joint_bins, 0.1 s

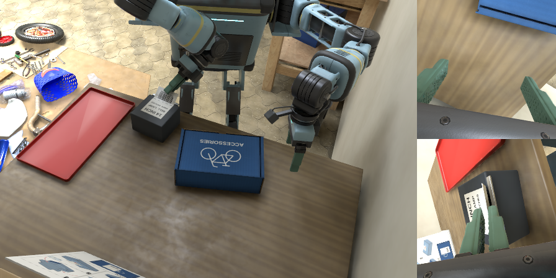R joints 148 -1 -118 133 -84 103 73, 344 -145 102, 45 -66 -60, -57 30 -76, 7. L joints 126 31 -89 73 92 -93 -51, 626 213 148, 9 -1 -100, -99 5 -9, 96. Torso joints 399. Base. Camera 1291 -36 906, -68 2 -73, -2 100 5

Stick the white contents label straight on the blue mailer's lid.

128 128 128 128 128 128 128 1 128 128 128 128 128 128 128 223 128 128 128 128
